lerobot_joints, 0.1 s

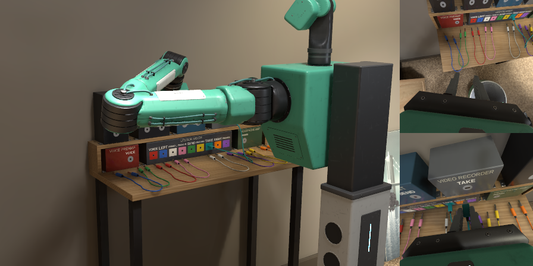R joints 77 40 -80 102 45 -75 65, 716 -178 164, 64 0 -77, 0 -100 0, 17. L joints 89 84 -68 139 89 -81 36, 435 322 285, 43 -16 -89, -35 -94 0, 34. Torso joints 663. Base. Camera -1108 1249 632, 80 -55 -22, -56 -83 1
{"right_j1.pos": 77.1, "right_j2.pos": 39.8, "right_j3.pos": -79.9, "right_j4.pos": 101.9, "right_j5.pos": 45.1, "right_j6.pos": -75.0, "right_j7.pos": 64.7, "right_grip.pos": 15, "left_j1.pos": 88.8, "left_j2.pos": 83.9, "left_j3.pos": -67.9, "left_j4.pos": 139.4, "left_j5.pos": 89.3, "left_j6.pos": -81.4, "left_j7.pos": 36.4, "left_grip.pos": 31, "t1.pos": 663.1, "forward.pos": 0.0, "left.pos": 0.0, "turn_left.pos": 0.0}

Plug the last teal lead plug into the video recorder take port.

{"right_j1.pos": 77.4, "right_j2.pos": 40.1, "right_j3.pos": -79.5, "right_j4.pos": 100.8, "right_j5.pos": 45.6, "right_j6.pos": -74.4, "right_j7.pos": 63.3, "right_grip.pos": 0, "left_j1.pos": 88.8, "left_j2.pos": 83.9, "left_j3.pos": -67.9, "left_j4.pos": 139.4, "left_j5.pos": 89.3, "left_j6.pos": -81.4, "left_j7.pos": 36.4, "left_grip.pos": 31, "t1.pos": 663.1, "forward.pos": 0.0, "left.pos": 0.0, "turn_left.pos": 0.0}
